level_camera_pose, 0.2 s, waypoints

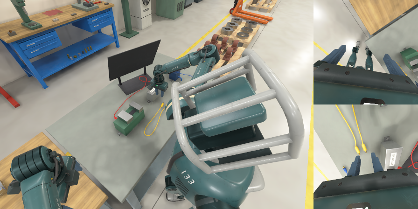R 16 757 776, 4 100 7, -86 0 51, 31. L -269 540 126, 0 100 0, -12 0 99, 110. Base. Camera 1777, 0 74 67, 100 1 0
R504689444504600507414500551031 L433635281500600500488500599110 B500500500

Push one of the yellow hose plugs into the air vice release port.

R508700446503600507408500540031 L433635282
